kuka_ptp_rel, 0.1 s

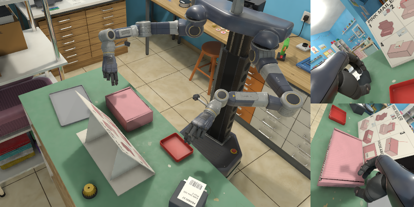R joints 52 83 -69 56 101 -80 -52, 596 -336 149, 0 0 -100, 60 80 0, 28, tips 15 25 124, 24 69 125, 6 68 125, -10 40 66, -22 39 60. L joints 52 75 -95 101 5 -57 79, 632 209 136, 55 6 -83, -83 -5 -56, 34, tips 15 -24 124, 23 -72 125, 6 -73 125, -10 -40 66, -21 -39 59. Torso joints 569. Base. Camera 1341 625 1068, -56 -49 -67, -68 73 3

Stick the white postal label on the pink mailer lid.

R: PTP_REL {A1 -0.03, A2 0.13, A3 0.06, A4 -0.03, A5 0.05, A6 -0.10, A7 0.06}
R: GRIP(28.4)
L: PTP_REL {A1 1.77, A2 -0.71, A3 0.34, A4 -2.29, A5 -3.09, A6 2.87, A7 1.21}
L: SET_thumb({thumb_x -0.2, thumb_y -1.3, thumb_z -0.4})
L: SET_index({index_x 0.0, index_y 1.6, index_z 0.0})
L: SET_middle({middle_x 0.0, middle_y 1.6, middle_z 0.0})
SET_torso({t1 -1.2})
